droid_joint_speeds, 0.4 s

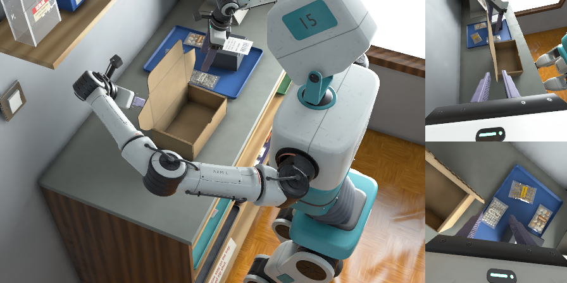R joints 113 54 -114 98 -85 67 13, 551 -277 962, 29 9 -95, 49 -87 7, 78. L joints 116 36 -105 63 -37 82 -64, 561 134 1131, 0 -63 -78, -100 0 0, 34. Torso joints 341. Base. Camera -165 1031 2309, 30 -56 -77, -89 -46 -1

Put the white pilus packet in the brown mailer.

[0.10, 0.10, -0.12, 0.28, -0.27, -0.12, 0.89, 0.44, 0.00, 0.00, 0.00, 0.00, 0.00, 0.00, 0.00, 0.73, 0.000, 0.000, 0.000, 0.000]
